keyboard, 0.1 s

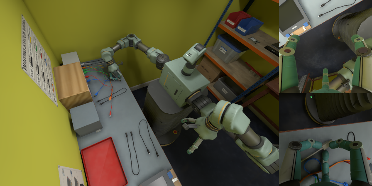R -111 900 764, 43 84 -33, -19 -27 -94, 21, tips 0 -19 133, 17 9 133, -16 9 133. L 315 588 174, 0 100 0, -50 0 87, 142, tips 0 82 147, 71 -41 147, -71 -41 147. Base. Camera 1714, 7 82 56, 100 -9 0

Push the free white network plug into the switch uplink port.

R> f2 w1 x1
